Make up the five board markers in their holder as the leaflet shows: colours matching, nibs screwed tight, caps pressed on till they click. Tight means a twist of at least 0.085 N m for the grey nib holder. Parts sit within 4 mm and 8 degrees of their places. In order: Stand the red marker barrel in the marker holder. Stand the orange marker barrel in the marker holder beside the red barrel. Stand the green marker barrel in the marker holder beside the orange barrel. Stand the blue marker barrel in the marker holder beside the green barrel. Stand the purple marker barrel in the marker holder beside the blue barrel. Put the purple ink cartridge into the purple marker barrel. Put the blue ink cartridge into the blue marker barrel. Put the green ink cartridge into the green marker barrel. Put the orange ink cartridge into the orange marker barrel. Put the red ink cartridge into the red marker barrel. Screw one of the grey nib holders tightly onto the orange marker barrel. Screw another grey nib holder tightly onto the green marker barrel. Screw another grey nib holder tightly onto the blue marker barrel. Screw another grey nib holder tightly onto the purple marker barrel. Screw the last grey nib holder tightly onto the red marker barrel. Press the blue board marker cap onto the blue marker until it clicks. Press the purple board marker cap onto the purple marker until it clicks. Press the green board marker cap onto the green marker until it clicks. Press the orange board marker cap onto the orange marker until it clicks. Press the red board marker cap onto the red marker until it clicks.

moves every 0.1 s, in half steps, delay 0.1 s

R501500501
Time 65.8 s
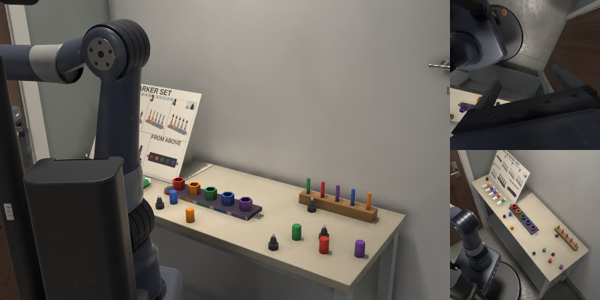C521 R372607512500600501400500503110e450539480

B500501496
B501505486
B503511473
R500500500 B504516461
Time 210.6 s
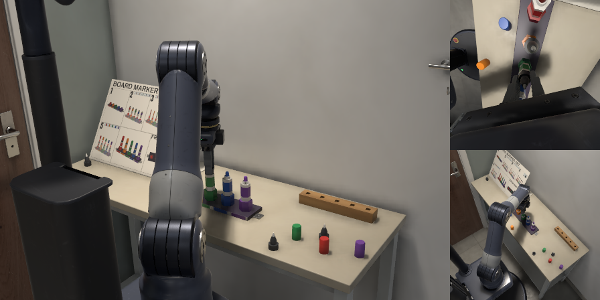C521 R485649588501600500525500597024e476554511

R500504497501612501500
R500504497500612500500
R500504497500610500500
R500504497500602500510
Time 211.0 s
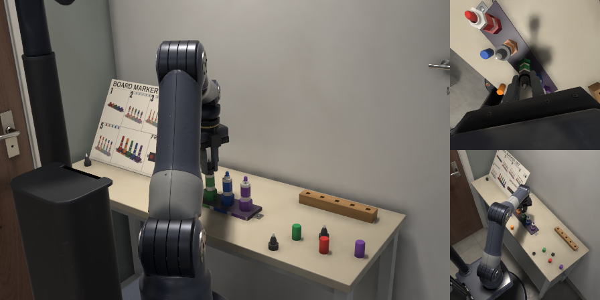C521 R485649588500600500589499546024e476554511

R500504497500566500500
R501504499500524500500
hold
R500498497500492500500
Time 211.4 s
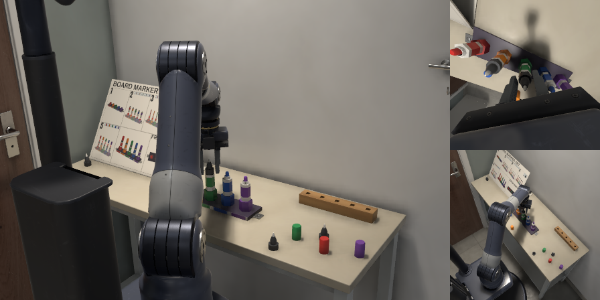C521 R485650588500600500600500508034e476554511

R500498497500454500500
R501498499500412500500
R501496499500394500500
R500498497500388500500
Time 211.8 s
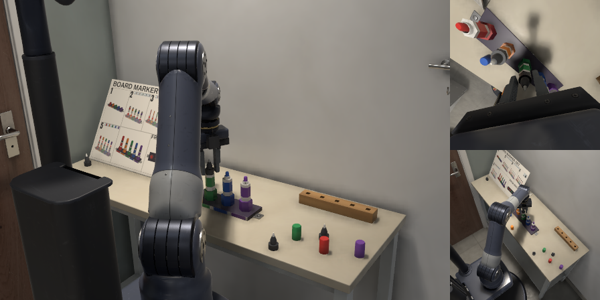C521 R485649588501600500587499550034e476554511

R500498497500390500500
R501498499500390500500
R501496499499388501500
R500498497499390501500
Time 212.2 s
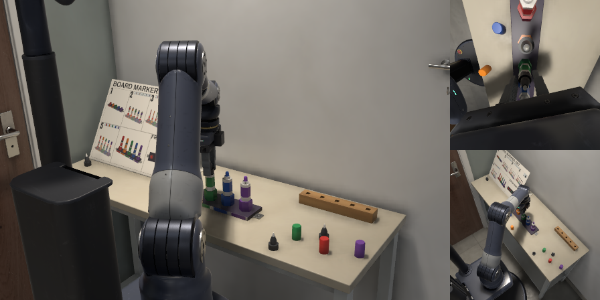C521 R485649588501600500521500598034e476554511

R500498497500388500500
R501498499501388501500
R501498499500390500500
R501498499500388500500
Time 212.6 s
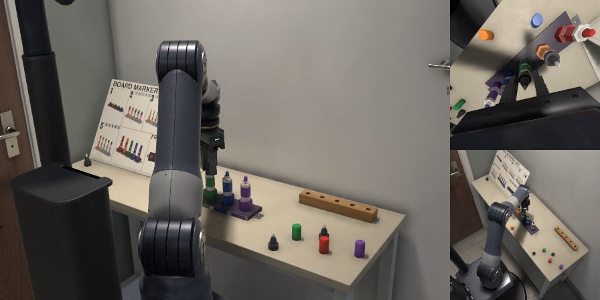C521 R485649588501600501441500581034e476554511

R500496497499390501500
R500496497499390501500
R501498499500390500500
R501498499500390500500
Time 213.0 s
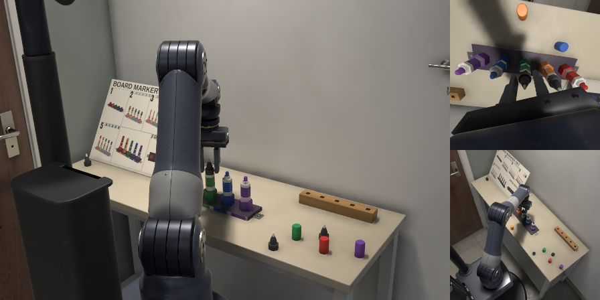C521 R485649588500600500401500510034e476554511

R500498497500390500500
R500498497500396500500
R501498499500436500500
R501498499500478500500
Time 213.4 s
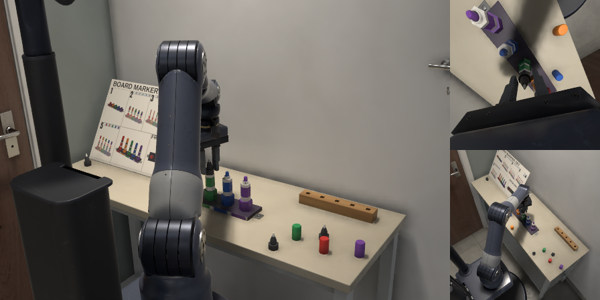C521 R485649588501600500421501438034e476553511

hold
R500498497500500500467
hold
hold
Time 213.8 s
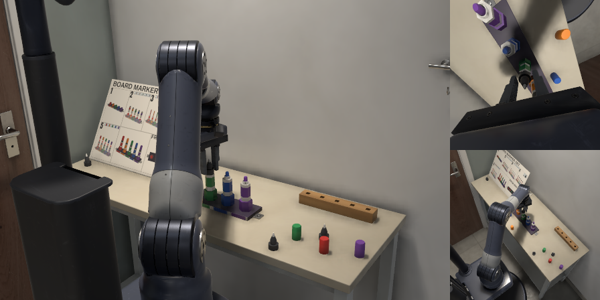C521 R485649588501600500424501435029e476554511

hold
R501498499500508500500
R501498499500546500500
R501500499503588500500
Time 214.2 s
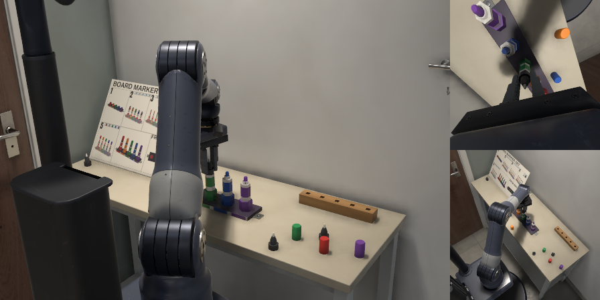C521 R485648588501600500420500440024e476554511

R501500499503608500500
R501500499500610500500
R501500499500610500500
R500500497501610499500
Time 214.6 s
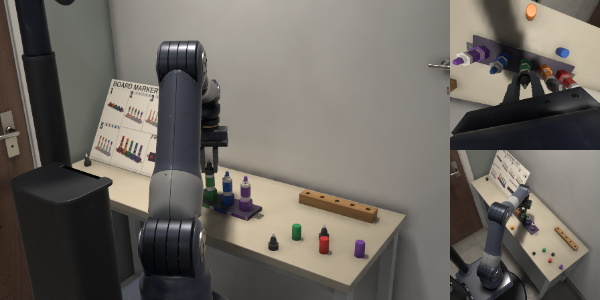C521 R485649588500600500401500516024e476554511

R500500497501612499500
R501500499500610500500
R501500499500610500500
R500500497501610499500
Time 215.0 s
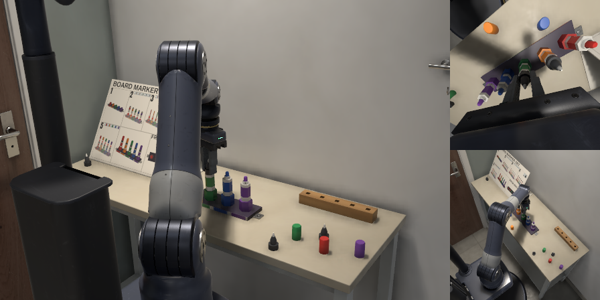C521 R485649588500600500445500584024e476554511

R500500497501612499500
R501500499500610500500
R501500499500610500500
R500500497500612500500
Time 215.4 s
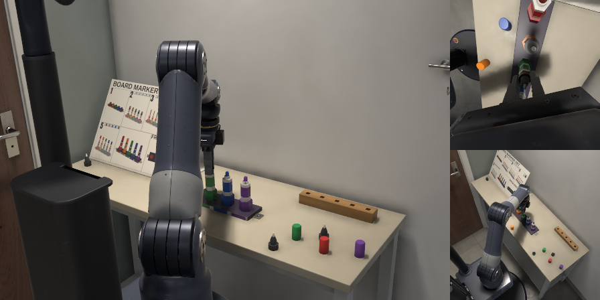C521 R485649588501600500525500597024e476554511

R500500497500612500500
R500500497500610500500
R500500497500610500500
R500500497500602500510
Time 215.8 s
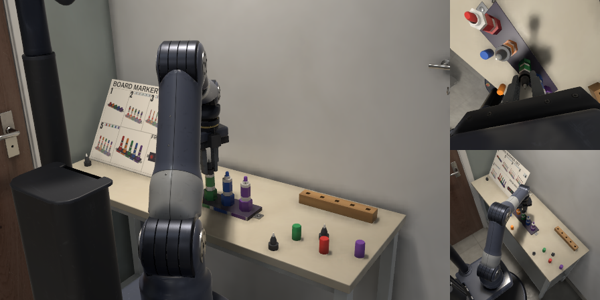C521 R485649588501600500589499545024e476554511

R500500497500564500500
R501500499500522500500
R501498499
hold
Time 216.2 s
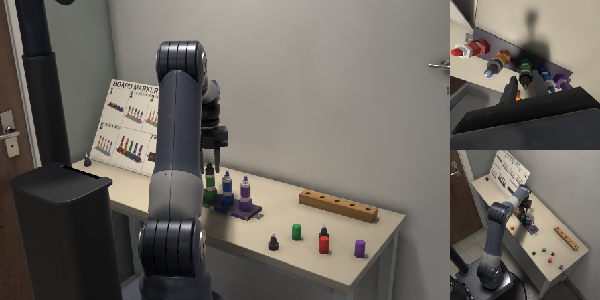C521 R485649588501600500600499508034e476554511

hold
hold
R501498499500454500500
R500498497500408500500
R500498497500394500500
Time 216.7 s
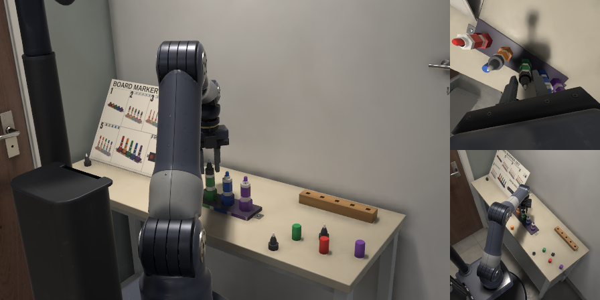C521 R485649588501600500595499532034e476554511

R501498499500392500500
R501498499500392500500
R500498497499390501500
R500498497499390501500
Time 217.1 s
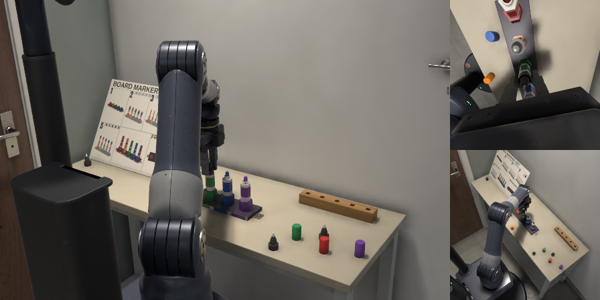C521 R485649588501600500542499591034e476554511

R501500499501390501500
R501500499501392501500
R500498497500392500500
R500498497500392500500
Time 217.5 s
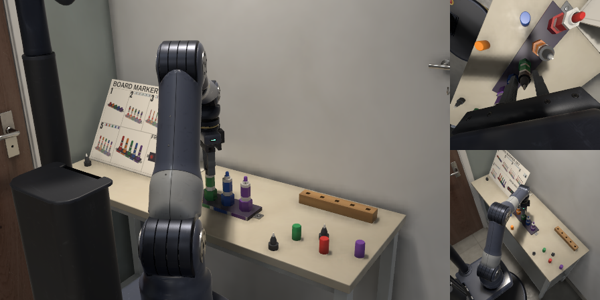C521 R485649588501600501462500592034e476554511

R500498497500390500500
R503498497500392500500
R503498497499392499500
R500498497499392499500
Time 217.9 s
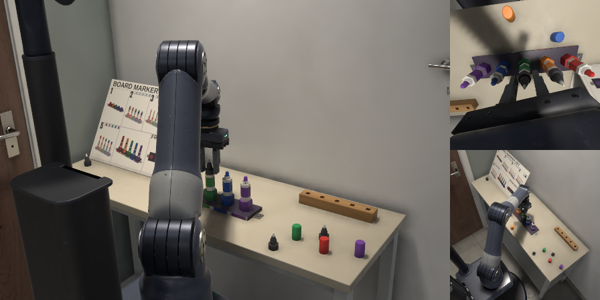C521 R485649588501600501406500535034e476553511

R499498499499392501500
R501498499499392501500
R501498499500392500500
R500498497500390500500
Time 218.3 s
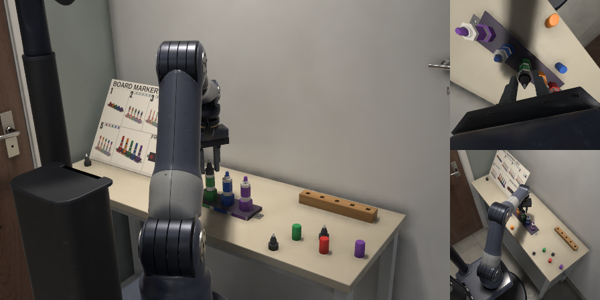C521 R485649588501600500411500454034e476554511

R500498497500392500500
R501498499500390500500
R501498499500398500500
R501498499500438500500
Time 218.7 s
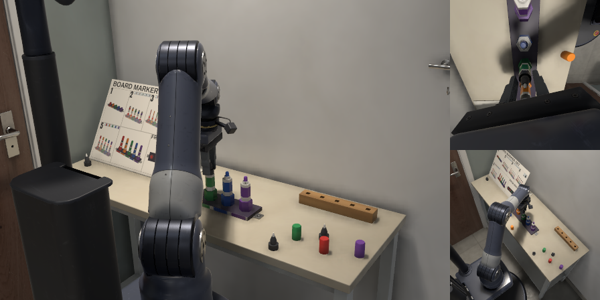C521 R485649588501600500472500404034e476554511

R500498497500476500500
hold
R501500499500500500467
R501500499
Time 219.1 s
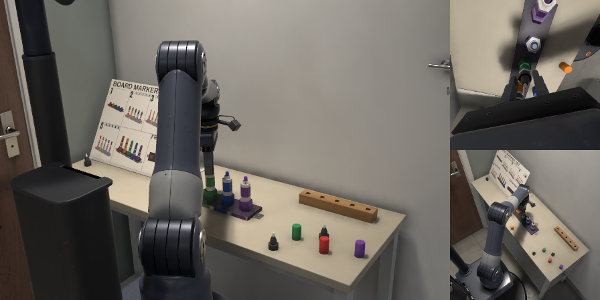C521 R485649588501600500491500400034e476554511

hold
hold
R500498497501508501500
R500498497501546501500
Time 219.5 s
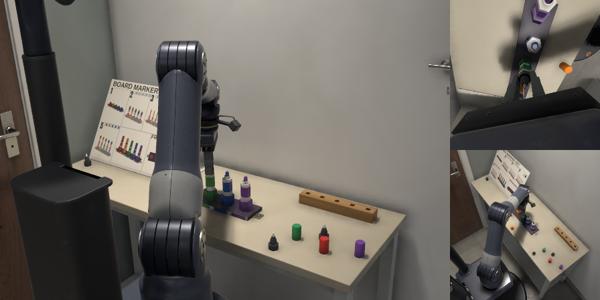C521 R485649588501600500491500400024e476554511

R500498497500588500500
R500498497500606500500
R500498497500608500500
R500498497500608500500
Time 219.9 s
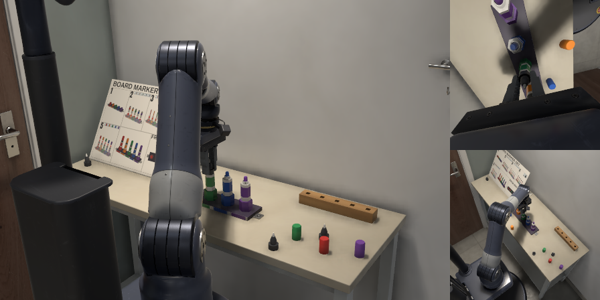C521 R485649588501600500433501426024e476554511

R500498497500608500500
R500498497501608501500
R500498497501608501500
R500498497501608501500
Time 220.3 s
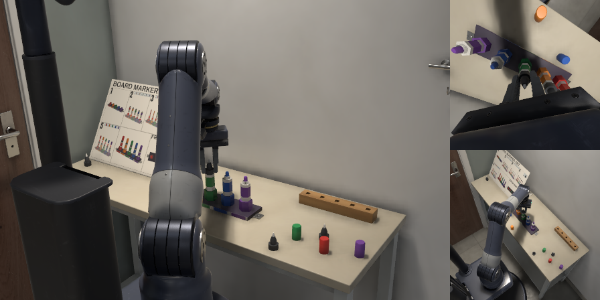C521 R485649588501600500400501498024e476554511

R500500497500610500500
R500500497500610500500
R500500497501608501500
R501498499501608501500
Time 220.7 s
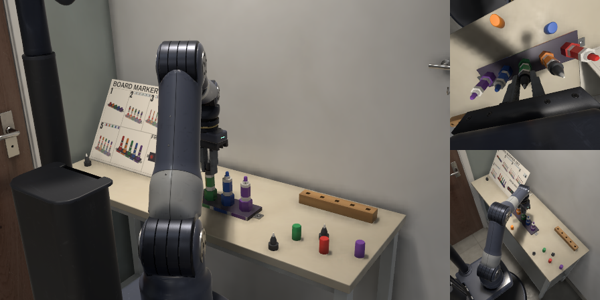C521 R485649588501600500431501572024e476554511

R501498499500610500500
R500498497500610500500
R499500499501610499500
R499500499501610499500
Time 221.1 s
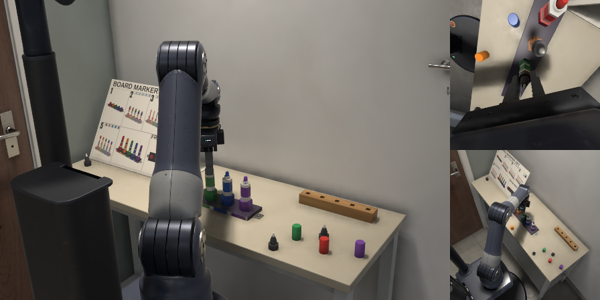C521 R485649588501600500506500600024e476554511

R501500499503600500500
R501498499501562501500
R501498499500524500500
R501498499500506500500
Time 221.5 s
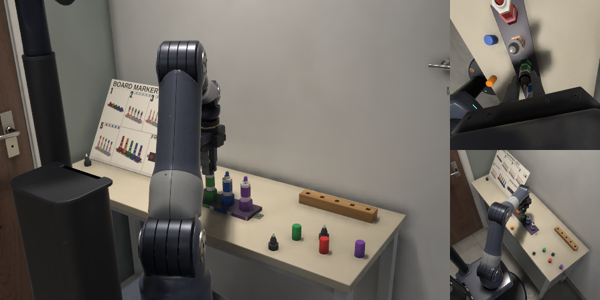C521 R485649588500600500560500580024e476554511

hold
R501498499500506500500
R501498499500532500500
R500498497500556500500
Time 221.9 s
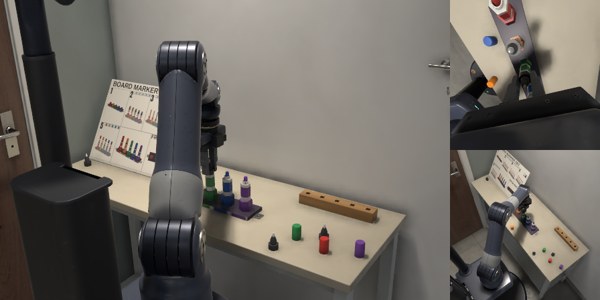C521 R485649588501600500564500577024e476554511

R500498497501542499500
hold
hold
hold
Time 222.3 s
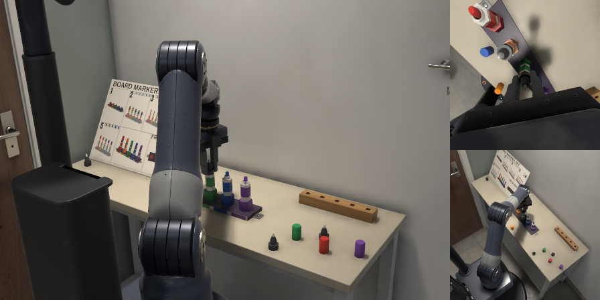C521 R485649588501600500580499560024e476554511

R501498499500532500500
R501498499500558500500
R501498499500544500500
R500498497500518500500
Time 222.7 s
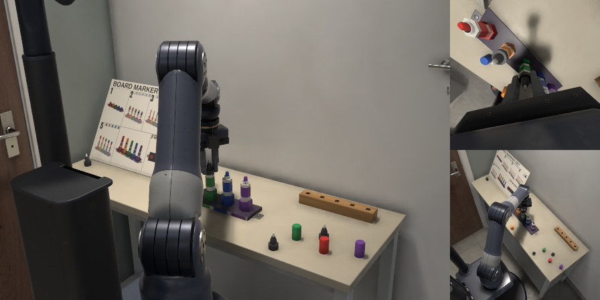C521 R485649588501600500592499539025e476554511

hold
hold
R500500497501500501515
hold
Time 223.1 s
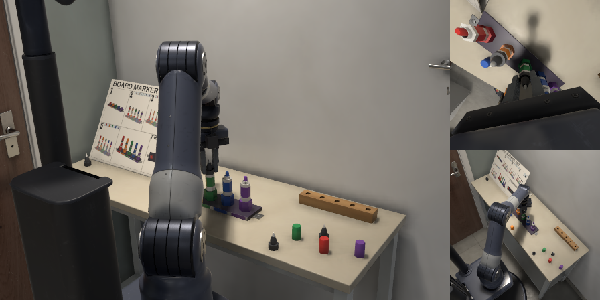C521 R485649588501600500593499536024e476554511

R501498496500502500500
R503498497
R501498499
hold
hold
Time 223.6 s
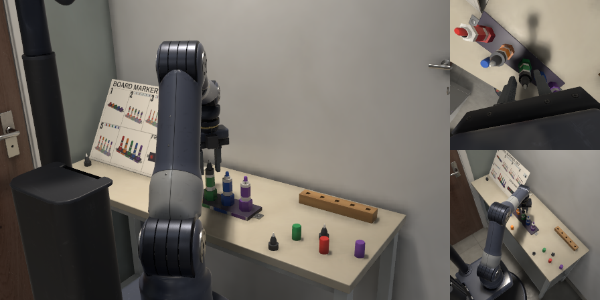C521 R485649588501600500594499535039e476554511

R500482497
R500464497
R503450494500496500500
R507448490500490500500
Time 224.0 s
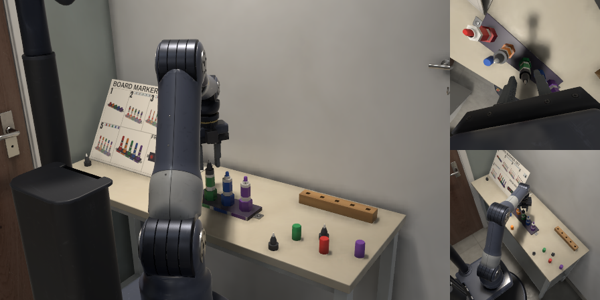C521 R485644588501600500594499535039e476553510

R512462481500478500500
R518480468500462500500
R529500450500440500500
R538510437500420500500
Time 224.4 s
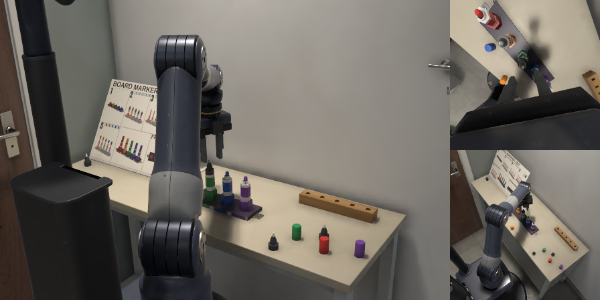C521 R488638583501600500583499555039e476550504

R546516425499404501500
R548516420499396501500
R550518415500392500500
R548518417500392500500
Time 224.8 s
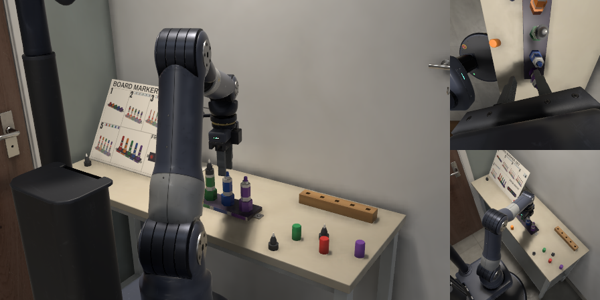C521 R498641567500600500526500597039e479545494

R550518418500392500500
R550516418500392500500
R550516418499392499500
R548516420499394499500
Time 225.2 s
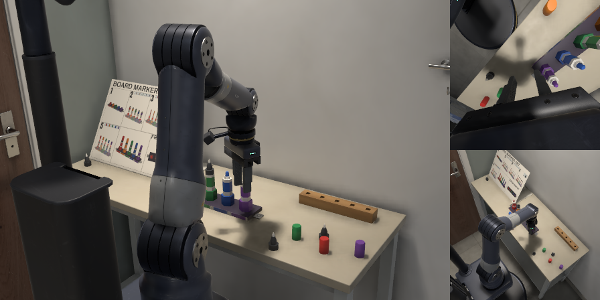C521 R509645549500600501447499585039e480542483

R550518418499392499500
R548518420500394500500
R544516427500402500500
R539514436499416499500
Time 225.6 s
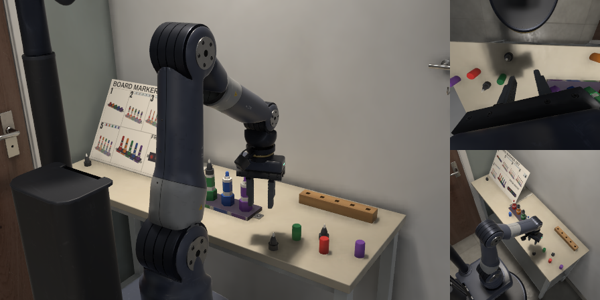C521 R518649534500600501405500531039e480540476

R529514453499438499500
R518518471499460499500
R508524485499482499500
R504526496500494500500
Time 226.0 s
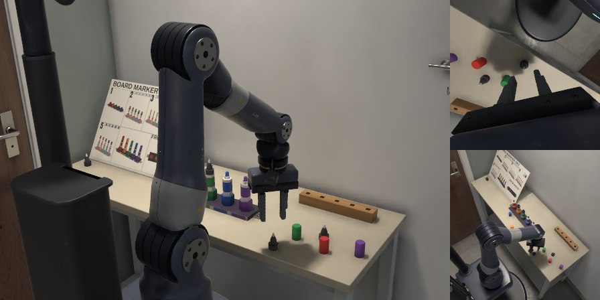C521 R525653523500600500402500481039e481540473

R501518499
hold
hold
hold
hold
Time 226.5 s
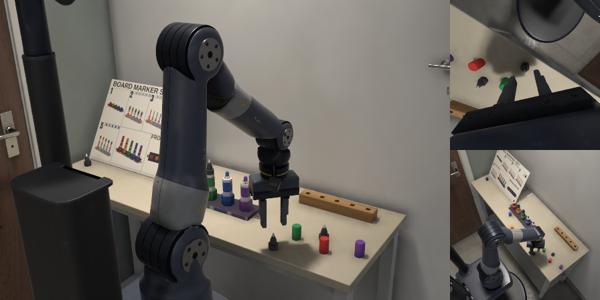C521 R525656523500600500402500480039e483540475

hold
hold
R499500501
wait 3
R501516499
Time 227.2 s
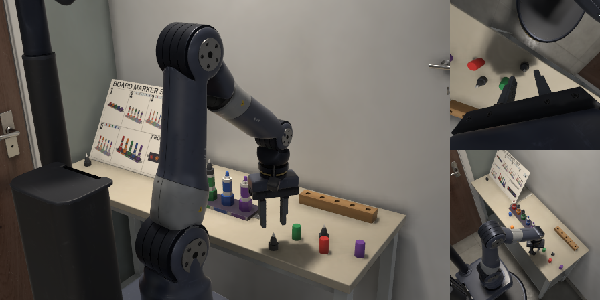C521 R525656523500600500402500480039e483540475

R501536499
R501554499499500501500
R500560500
R500552500
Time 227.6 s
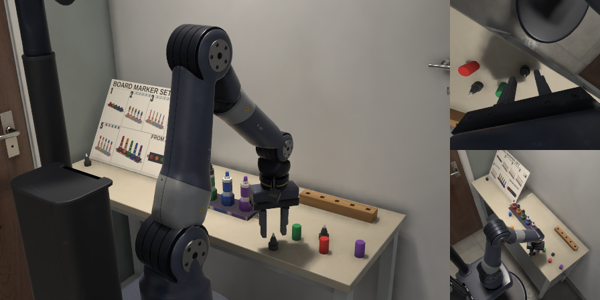C521 R525663523500600500402500480039e487542480

R501536499
R501520499
hold
hold
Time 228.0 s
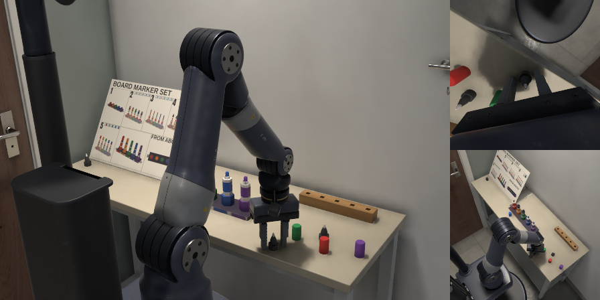C521 R525672523499600500402499480039e492545486

R499498499500500500461
hold
hold
hold
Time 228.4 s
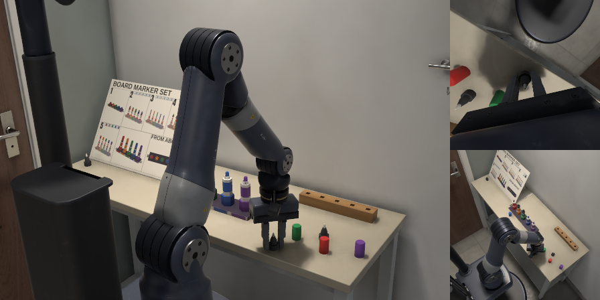C521 R525672523500600500402499480025e492545485

hold
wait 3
R501484499
R500468500500498500500
R497460506500490500500
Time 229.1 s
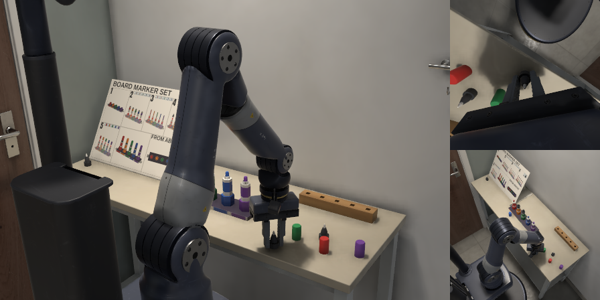C521 R525670523500600500402500480024e491544485

R492460515500480500500
R485462532500460500500
R475462548500440500500
R469458564500418500500
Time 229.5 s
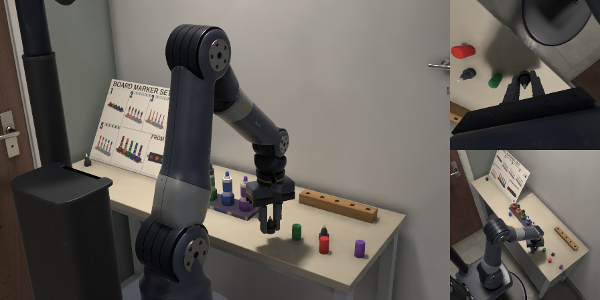C521 R523661528500600499409500458024e486542481

R465452574501404501500
R460450580501398501500
R461450578500398503500
R460448580500396503500
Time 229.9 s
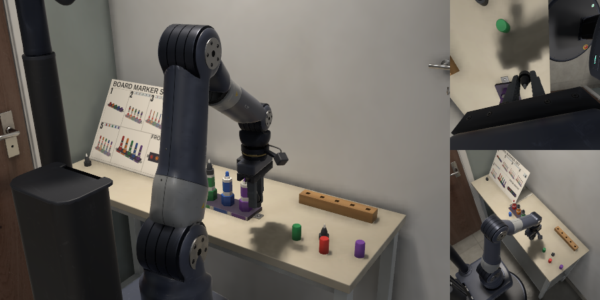C521 R514651545501600499460499408024e483542483

R460448580501396501500
R461450578503396503500
R461448578502396504500
R464452575501404501500
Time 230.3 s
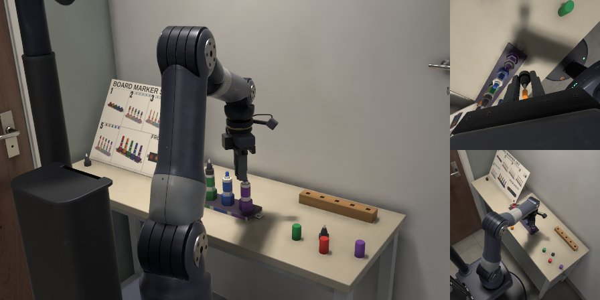C521 R506640562500600499538499407024e481543489

R468460565501416501500
R474474549501430501500
R482492538501448501500
R488518525501466501500
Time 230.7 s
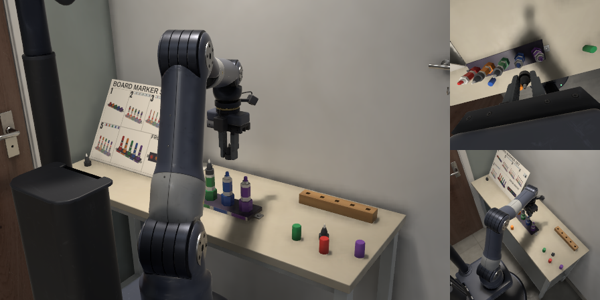C521 R499633576500600499583500444024e480546497

R492536515500478500500
R495542506500488500500
R499536501
R501520499
